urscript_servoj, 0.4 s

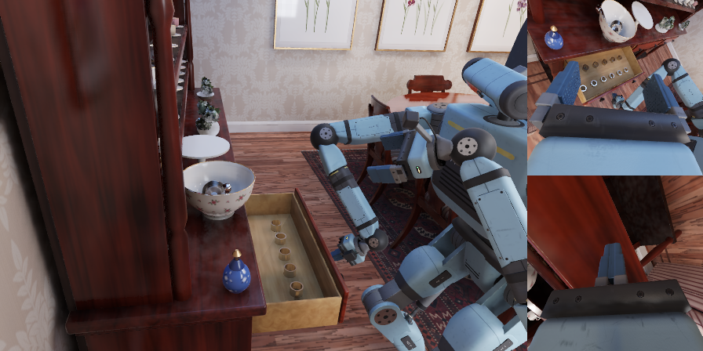R joints 82 8 -141 112 -147 94 -112, 441 -140 62, 67 -37 -64, -57 30 -77, 0. L joints 63 47 -29 129 -108 71 46, 516 192 610, 64 -66 -39, -56 -75 36, 94. Torso joints 333. Camera 896 871 931, -16 -88 -46, -99 16 4
servoj([1.4295, 0.1443, -2.4534, 1.9578, -2.5704, 1.6351, -1.9583]) # right
rq_move(255) # right
servoj([1.0930, 0.8253, -0.5024, 2.2553, -1.8818, 1.2393, 0.8099]) # left
rq_move(0) # left
set_torso([0.333])

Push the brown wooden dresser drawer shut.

servoj([1.4354, 0.1468, -2.4525, 1.9466, -2.5679, 1.6186, -1.9672]) # right
